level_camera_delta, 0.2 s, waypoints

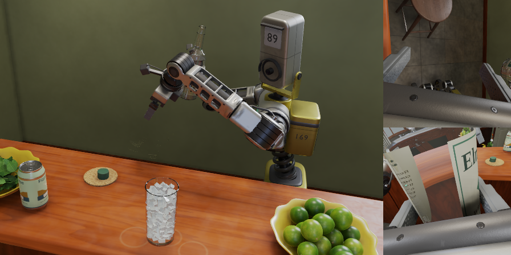R 26 517 1441, 1 16 -99, -99 -14 -3, 79. L -80 502 1185, -34 78 53, 40 -39 83, 110. Camera 1816, 3 44 90, 100 -6 0

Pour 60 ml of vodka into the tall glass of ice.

R526471522497496490490 L533478542510520515500
